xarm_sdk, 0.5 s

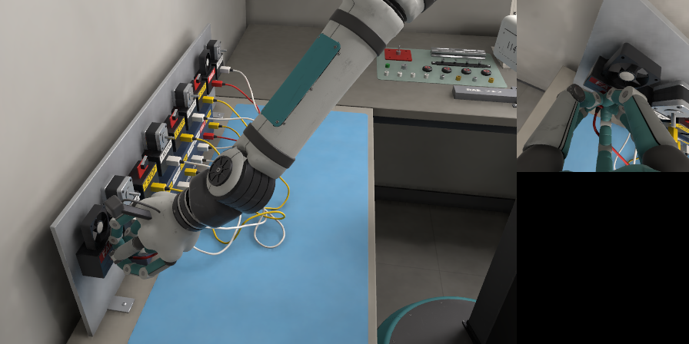R 861 150 148, 72 -25 -65, -53 -80 -29, 4, tips 0 -8 141, 6 -2 140, 5 7 141, -3 13 143, -10 -9 143. Camera 722 709 688, -10 -80 -59, -99 14 -1
arm.set_servo_cartesian([861.4, 150.0, 148.4, -156.0, -45.0, -51.0])
arm.set_gripper_position(22)
arm.move_thumb(0.0, -8.1, 141.1)
arm.move_index(6.1, -1.5, 139.8)
arm.move_middle(5.0, 7.4, 141.0)
arm.move_ring(-2.8, 12.8, 142.8)
arm.move_little(-10.4, -8.9, 143.4)

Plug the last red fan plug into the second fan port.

arm.set_servo_cartesian([861.9, 149.8, 148.8, -155.7, -45.3, -51.1])
arm.set_gripper_position(0)
arm.move_thumb(0.0, -3.5, 138.4)
arm.move_index(-1.4, 0.5, 134.9)
arm.move_middle(-1.3, -1.4, 134.6)
arm.move_ring(1.4, -2.1, 134.0)
arm.move_little(3.2, 2.0, 133.7)
